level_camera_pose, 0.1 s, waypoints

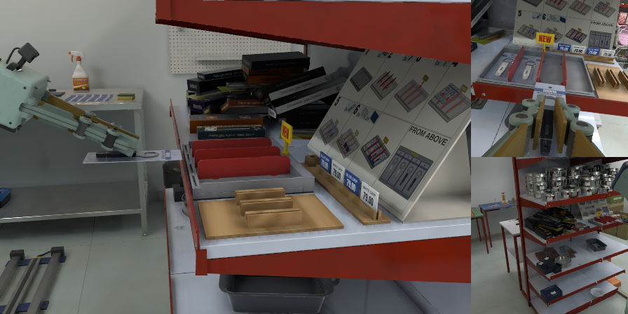R -202 200 754, 87 47 15, 17 0 -99, 15. Base. Camera 599, 0 29 96, 100 0 0
R449550438587547515517500401015 B500500500

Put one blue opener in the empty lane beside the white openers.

R457548439589545508509500400000
